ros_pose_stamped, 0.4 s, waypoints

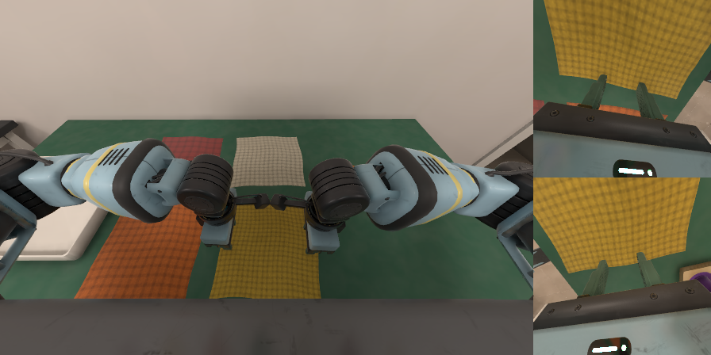R 347 -103 52, 0 0 -100, 100 -5 0, 48. L 360 92 48, 0 0 -100, -100 5 0, 50. Base. Head 0 52. Camera 198 0 478, 62 0 -79, 0 -100 0
right_pose: {position: {x: 0.3474, y: -0.1029, z: 0.0518}, orientation: {x: 0.723, y: 0.691, z: 0.002, w: 0.000}}
right_gripper: {position: 0.0482}
left_pose: {position: {x: 0.3596, y: 0.0920, z: 0.0478}, orientation: {x: -0.690, y: 0.724, z: 0.000, w: 0.003}}
left_gripper: {position: 0.0501}
base: {forward: 0.0000, left: 0.0000, turn_left: 0.000}
head: {pan: 0.001, tilt: 0.906}

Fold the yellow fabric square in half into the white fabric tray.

right_pose: {position: {x: 0.3475, y: -0.1017, z: 0.0155}, orientation: {x: 0.722, y: 0.692, z: 0.002, w: 0.001}}
left_pose: {position: {x: 0.3589, y: 0.0907, z: 0.0130}, orientation: {x: -0.691, y: 0.723, z: -0.001, w: 0.003}}
base: {forward: 0.0001, left: -0.0003, turn_left: 0.000}
